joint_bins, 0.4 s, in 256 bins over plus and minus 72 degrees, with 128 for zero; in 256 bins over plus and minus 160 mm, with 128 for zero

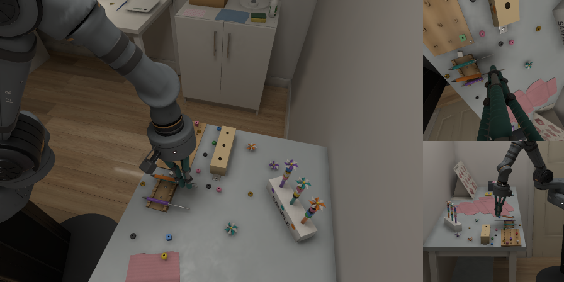R joints 15 -22 21 126 -25 34 -81, 531 -46 78, 10 -13 -99, 99 5 9, 8. Torso joints 692. Base. Camera 536 -385 647, 12 63 -77, 99 -17 1

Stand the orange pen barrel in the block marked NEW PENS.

106 121 125 142 50 144 229 0 128 128 128 128
